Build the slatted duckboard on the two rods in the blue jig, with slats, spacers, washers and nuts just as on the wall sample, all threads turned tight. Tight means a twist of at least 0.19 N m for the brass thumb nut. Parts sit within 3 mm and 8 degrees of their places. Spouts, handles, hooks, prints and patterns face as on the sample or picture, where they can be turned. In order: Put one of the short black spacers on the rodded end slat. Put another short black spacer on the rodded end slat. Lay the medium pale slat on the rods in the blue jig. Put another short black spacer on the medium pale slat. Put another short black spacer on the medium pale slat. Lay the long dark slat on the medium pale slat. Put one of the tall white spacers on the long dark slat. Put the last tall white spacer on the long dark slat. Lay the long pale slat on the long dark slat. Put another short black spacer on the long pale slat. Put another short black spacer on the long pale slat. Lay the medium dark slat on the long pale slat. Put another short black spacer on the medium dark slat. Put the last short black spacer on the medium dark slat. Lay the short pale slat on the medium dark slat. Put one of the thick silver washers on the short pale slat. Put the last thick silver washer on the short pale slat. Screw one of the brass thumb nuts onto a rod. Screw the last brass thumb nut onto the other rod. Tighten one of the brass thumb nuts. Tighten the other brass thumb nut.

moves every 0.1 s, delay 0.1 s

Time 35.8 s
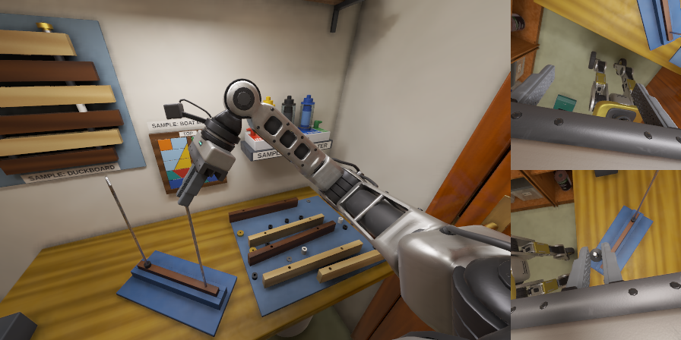C528 R468555317446580472454500589017e553557330 L419536258500600500585500553110e388507199 E468529

hold
hold
R500506500
R500515500
R500529500
R500540500
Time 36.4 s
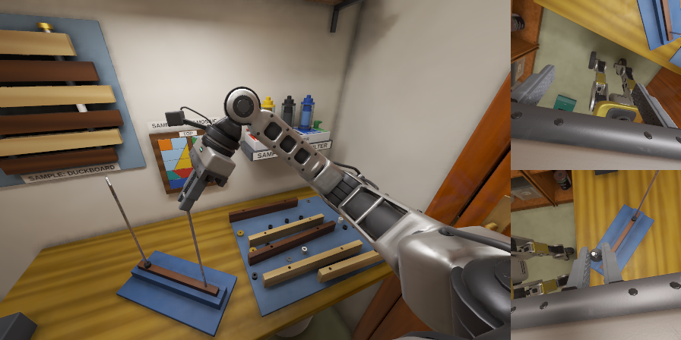C528 R468559317446580472454500589017e556561329 L420536258500600500585500553110e388507199 E468529

R500546500
R500547500
R501547500
R501548500
R500548500e512515489
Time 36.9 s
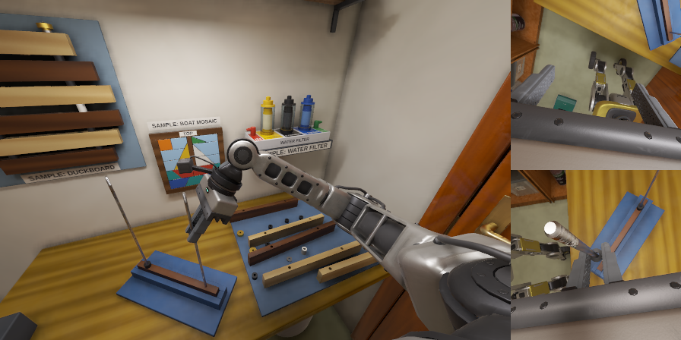C528 R468584317446580472454500589017e563572323 L420536258500600500585500553110e388507199 E468529

R500547501
R500547501
R501548500
R500547500
R500546500
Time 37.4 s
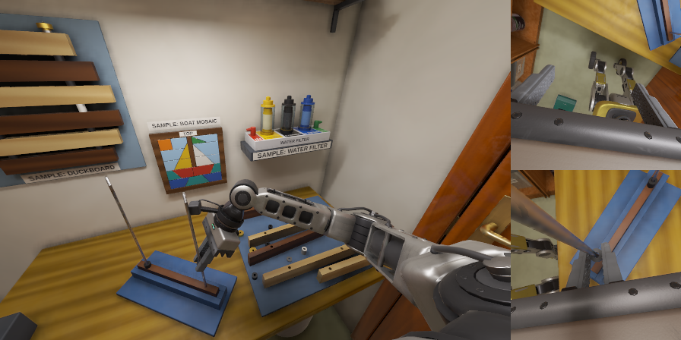C528 R468610317446580472454500589017e567580316 L420536258500600500585500553110e388507199 E468529

R500540500
R500532500
R500521500
R500512500
R501506500
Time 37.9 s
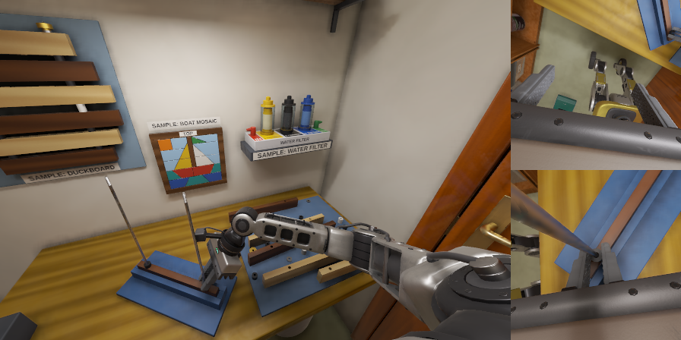C528 R468627317446580472455500589017e567585312 L420536258500600500585500553110e388507199 E468529

hold
hold
hold
R500500500500500500514
hold
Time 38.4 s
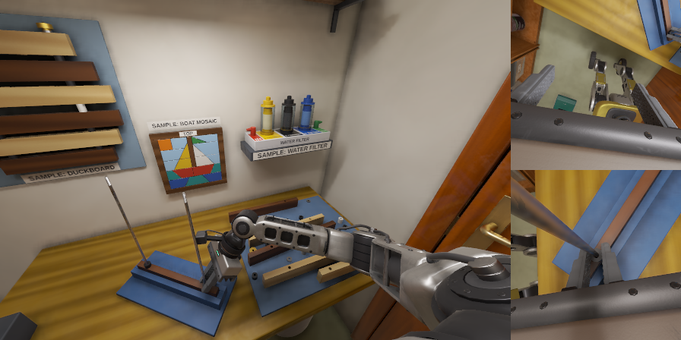C528 R468628317446580472455500589028e567585312 L420536258500600500585500553110e388507199 E468529

hold
hold
R501499500
R507497503
R515495508
R527492516500500499500
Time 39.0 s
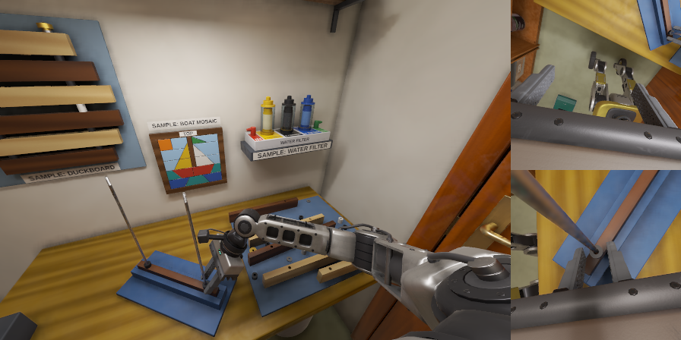C528 R472627319446580473455500589031e570584312 L420536258500600500585500553110e388507199 E468529

R537490523501500497500
R541491530503501494500
R541493535504502491500
R541494538504502490500
R541494538504502489500
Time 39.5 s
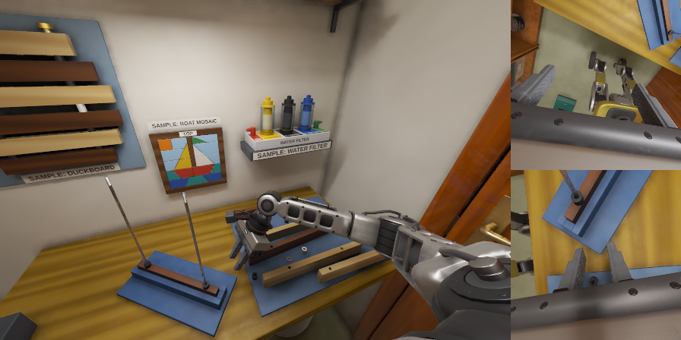C528 R493623335456587478457501590031e581574315 L420536258500600500585500553110e388507199 E468529

R541494537504502489500
R541494537505502489500
R541494538505502489500
R541494538505502489500
R541494538505502490500
